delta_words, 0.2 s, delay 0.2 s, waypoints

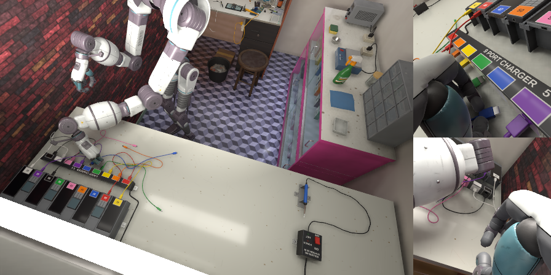R -630 903 832, 0 100 0, -46 0 -89, 2, tips 24 42 133, 27 75 135, 9 54 93. L -577 1103 461, -4 99 -11, -84 2 54, 3, tips 24 -38 132, 27 -69 136, 9 -55 88. Base. Camera 1102, 4 86 50, 100 -5 0

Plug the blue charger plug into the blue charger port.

R near 1 cw 1 close 1t500499500i500499499m499500500 L right 1 up 11 near 1 tipaway 0 close 3t501488496i503513493m500500494 B500500500
